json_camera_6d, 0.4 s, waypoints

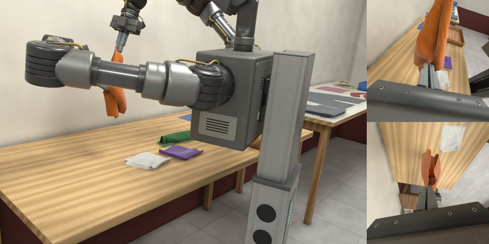R -248 -282 1295, -29 96 -3, 92 27 -28, 2. L -297 -134 1257, 46 31 83, 81 22 -54, 3. Base. Camera 1346, 7 -96 -28
{"right": {"position": [-0.248, -0.282, 1.295], "rotation": [0.264, 0.108, 0.959, 0.919, 0.273, -0.283], "gripper": 0.002}, "left": {"position": [-0.297, -0.134, 1.257], "rotation": [0.347, -0.926, 0.149, 0.815, 0.218, -0.537], "gripper": 0.003}, "base": [0.000, 0.000, 0.000]}

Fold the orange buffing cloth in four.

{"right": {"position": [-0.248, -0.282, 1.296], "rotation": [0.264, 0.108, 0.959, 0.919, 0.273, -0.284], "gripper": 0.005}, "left": {"position": [-0.295, -0.132, 1.260], "rotation": [0.329, -0.936, 0.126, 0.815, 0.215, -0.538], "gripper": 0.043}, "base": [0.000, 0.000, 0.000]}
